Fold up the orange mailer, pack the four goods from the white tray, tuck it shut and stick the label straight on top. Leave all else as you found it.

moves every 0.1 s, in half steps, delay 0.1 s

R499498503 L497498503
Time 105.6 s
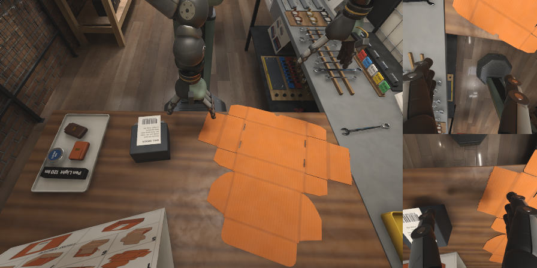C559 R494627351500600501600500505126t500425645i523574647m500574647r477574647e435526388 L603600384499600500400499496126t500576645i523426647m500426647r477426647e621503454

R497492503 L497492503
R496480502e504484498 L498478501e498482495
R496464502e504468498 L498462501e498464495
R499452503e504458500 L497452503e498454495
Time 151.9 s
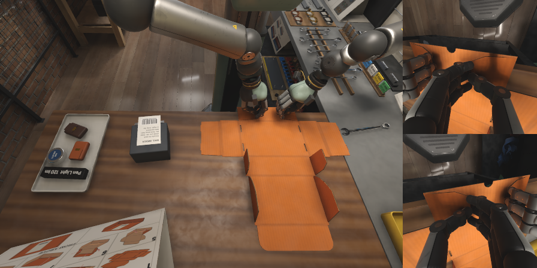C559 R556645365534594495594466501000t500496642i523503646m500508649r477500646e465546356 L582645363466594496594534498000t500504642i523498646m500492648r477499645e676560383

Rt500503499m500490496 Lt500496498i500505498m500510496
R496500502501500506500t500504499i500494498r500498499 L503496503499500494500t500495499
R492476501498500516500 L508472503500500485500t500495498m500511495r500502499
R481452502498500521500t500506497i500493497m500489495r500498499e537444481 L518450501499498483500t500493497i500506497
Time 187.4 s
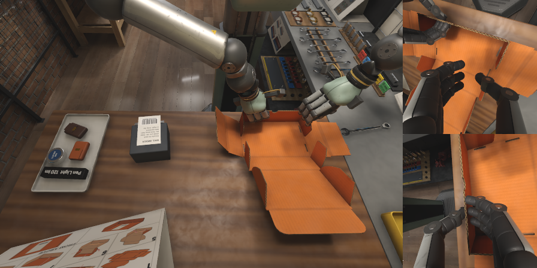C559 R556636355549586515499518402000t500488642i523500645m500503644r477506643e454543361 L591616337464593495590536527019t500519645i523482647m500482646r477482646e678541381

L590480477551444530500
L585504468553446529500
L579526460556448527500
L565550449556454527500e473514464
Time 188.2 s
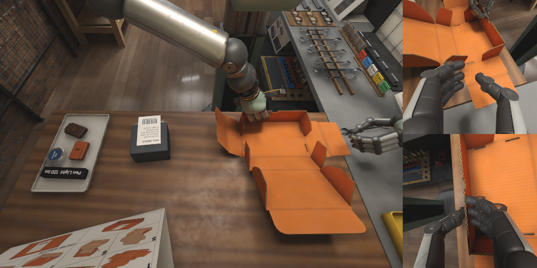C559 R556636355549586515499518402000t500488642i523500645m500503644r477506643e454543361 L622623320425563517530510595019t500519645i523482647m500482646r477482646e676547379

L476552452511496504500e390534436
L480540465505498502500
L484530474503498501500
L490518487
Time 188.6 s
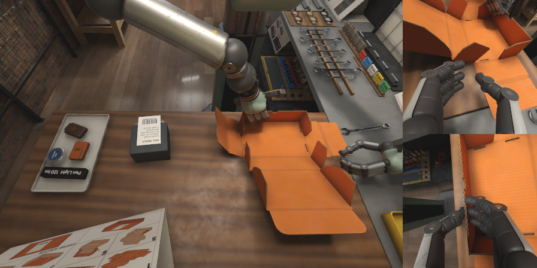C559 R556636355549586515499518402000t500488642i523500645m500503644r477506643e454543361 L618634310421558520526501597019t500519645i523482647m500482646r477482646e653554365

L495506498500500500500
hold
hold
Lm500499501
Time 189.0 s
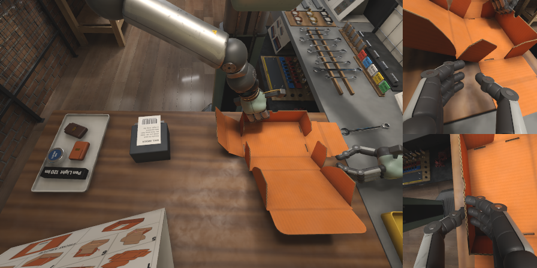C559 R556636355549586515499518402000t500488642i523500645m500503644r477506643e454543361 L616637307421558521525500597019t500519645i523482647m500482646r477482646e649557363

Lt500511503i500489502m500489503r500489503
Lt500539503i500466502m500464503r500464503
Lt500564493i500444497m500440495r500439495
Lt500567482i500436485m500438487r500439487
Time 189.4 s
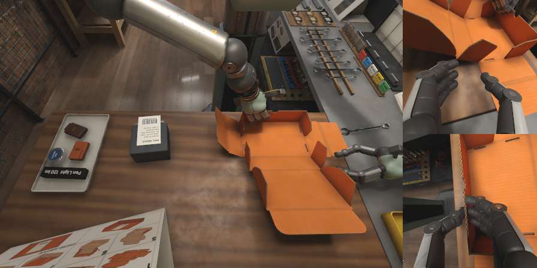C559 R556636355549586515499518402000t500488642i523500645m500503644r477506643e454543361 L616637307421558521525500597060t500539649i523462650m500461650r477461650e649556363

Lt500552477i500454484m500450480r500451480
Lt500531481i500469483m500470482r500471483
Li500483489m500485489r500484489
Lt500506495
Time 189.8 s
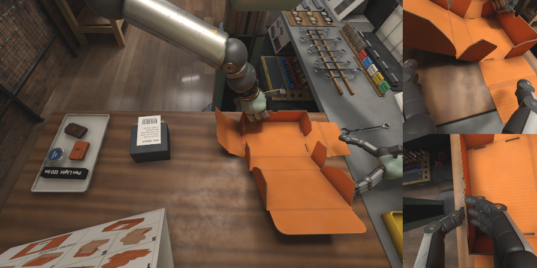C559 R556636355549586515499518402000t500488642i523500645m500503644r477506643e454543361 L616637307421558521525500597126t500595631i523404633m500402632r477402632e649556363

Lt500507494
Lt500504496
L498502501
L478520495502498504500
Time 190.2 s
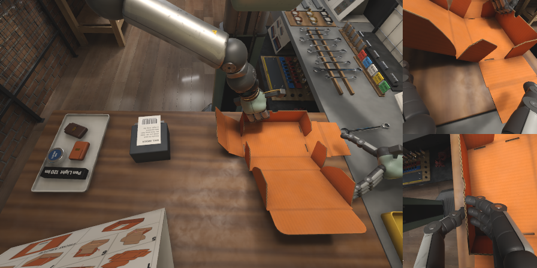C559 R556636355549586515499518402000t500488642i523500645m500503644r477506643e454543361 L616637307421558521525500597126t500602626i523398629m500398629r477397628e649556363

L454540490501494508500
L439538492501496508500
L439522501501498506500
L456510529501498502500
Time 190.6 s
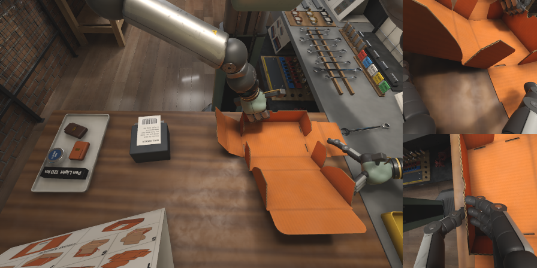C559 R556636355549586515499518402000t500488642i523500645m500503644r477506643e454543361 L606644305418553520523500597126t500602625i523398629m500398629r477397628e641564363

L475502562
Ri500487493 L493496578500502500500
L501494581
L500494579
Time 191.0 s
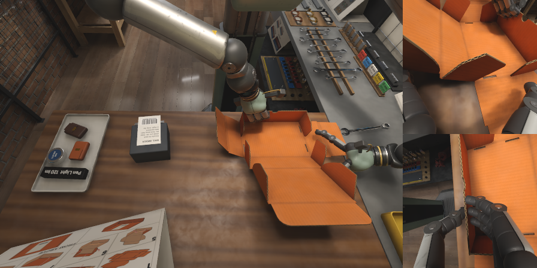C559 R556636355549586515499518402000t500488642i523500644m500503644r477506643e454543361 L601645317418553519523500597126t500602625i523397628m500398629r477397628e653565368

L500494577498500501500
L498496564
L497496552498496501500i500502501
L489500540501488502500i500504503
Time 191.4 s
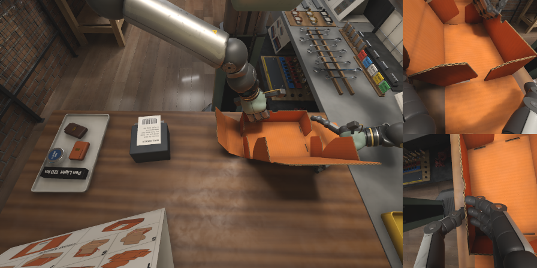C559 R556636355549586515499518402000t500488642i523500644m500503644r477506643e454543361 L601644330417553519522500598126t500602625i523395626m500398629r477397628e672571384

L484504532504482505500i500504503
L479502521502478505500
L475498509501474506500
L480498505502480504500
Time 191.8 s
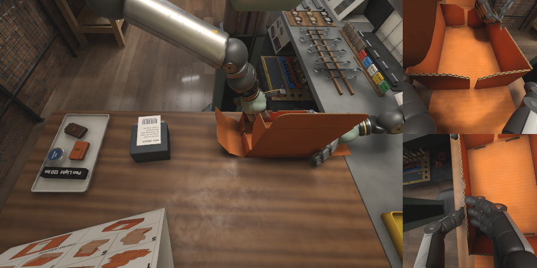C559 R556636355549586515499518402000t500488642i523500644m500503644r477506643e454543361 L599644336415551508510500600126t500602625i523399629m500398629r477397628e680576397

L485498505501488502500
L490500502500494500500
Li500500499
hold
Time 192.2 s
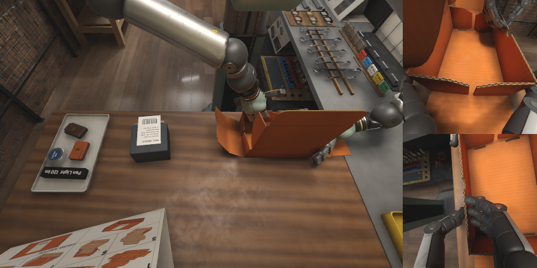C559 R556636355549586515499518402000t500488642i523500644m500503644r477506643e454543361 L596644336413550498498499600126t500602625i523399629m500398629r477397628e683578403

Li500498499
Lt500499501i500500499m500502501r500502501
Lt500496505m500506504r500506504
Lt500492507i500500501m500509505r500509505
Lt500489510i500497498m500510507r500511507
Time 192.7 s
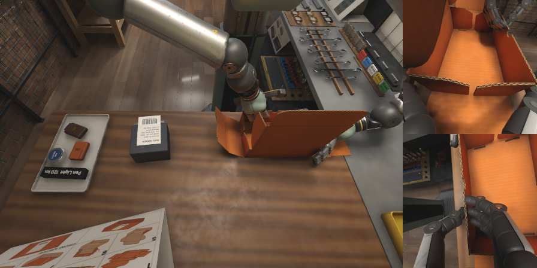C559 R556636355549586515499518402000t500488642i523500644m500503644r477506643e454543361 L596644336413550498498499600126t500602626i523402631m500401631r477400630e683578403

Lt500488510m500511508r500511508
Lt500501500i500501501m500511508r500511508
Lt500502498m500503501r500511507
Lr500507504
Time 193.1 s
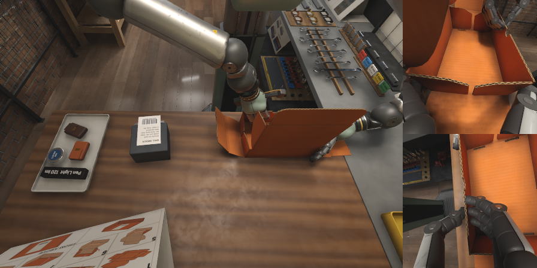C559 R556636355549586515499517402000t500488642i523500644m500503644r477506643e454543361 L597643336413550499498499600126t500595632i523398629m500411638r477413639e683578403

Lt500491505i500502501m500506503r500502501
Lt500489508i500504503m500507504
hold
Lt500493505i500501501r500503501
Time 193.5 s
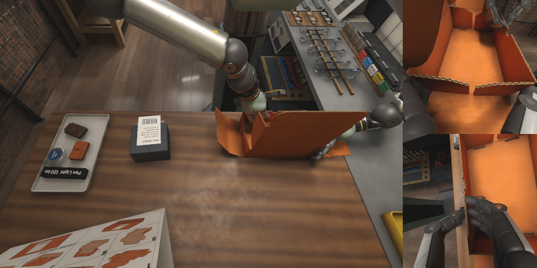C559 R556636355549586515499518402000t500488642i523500644m500503644r477506643e454543361 L596644336413550498498500600126t500594632i523399630m500413638r477417641e683578403

hold
Lr500504502
hold
Rt500519490i500490495m500491496r500496498
R501508502496498502500t500508497i500496498m500496499r500499499
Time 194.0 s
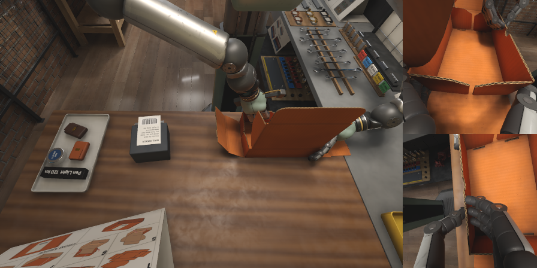C559 R556636355549586515498518402000t500488642i523500644m500503644r477506643e454543361 L596643336413550499499499600126t500593634i523399630m500413638r477417641e683578403

R502502499492496501500t500499500i500500501m500500501r500501500 Lt500495503m500506504
R503498503487496501500i500501500m500501500
R502496505487498501500
R501496506491500500500t500500499i500501499m500501499r500502500
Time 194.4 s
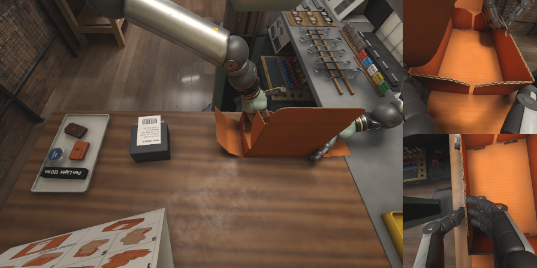C559 R556636355548587511500513401001t500485643i523502645m500504645r477506643e454543360 L596643336413550499499500600126t500592633i523399630m500413639r477417641e683578403

R501496506493500499500t500498499i500502499m500503499r500503500
R495492504496496500500t500493500i500508500m500510500r500508501
R489484500497492499500t500489502i500515501m500514502r500510503
R480464496497482499500t500492502i500515501m500512502r500509502
